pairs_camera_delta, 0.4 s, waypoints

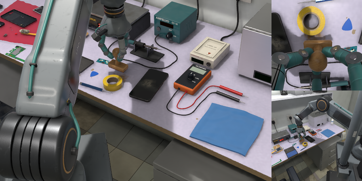R -57 -112 1381, 4 77 64, -41 -57 71, 19, tips 0 -15 146, 16 10 146, -15 9 146. Camera 874, -4 -77 -64

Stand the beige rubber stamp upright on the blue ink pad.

position x=-155 y=-26 z=+1 rotation rx=-0.1 ry=+0.0 rz=+0.0 grip=-15 thumb thumb_x=+0 thumb_y=+13 thumb_z=-6 index index_x=-15 index_y=-10 index_z=-8 middle middle_x=+15 middle_y=-9 middle_z=-8
